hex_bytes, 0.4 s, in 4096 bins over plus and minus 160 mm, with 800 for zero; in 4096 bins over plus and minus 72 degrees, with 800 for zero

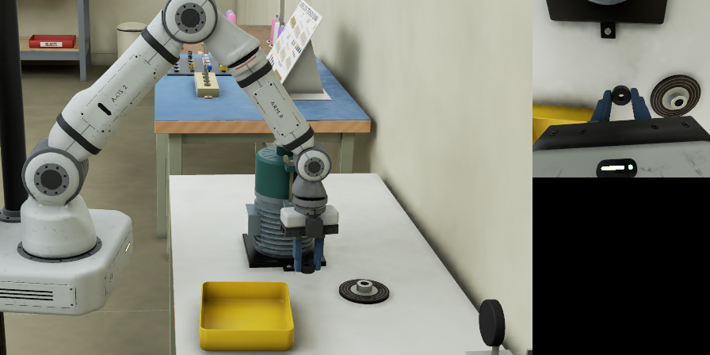R 106 757 1672, 0 100 0, 97 0 23, 31. Base. Camera 1531, 1 32 95, 100 -3 0

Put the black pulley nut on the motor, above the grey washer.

84780431B7F98005B2D17800800800
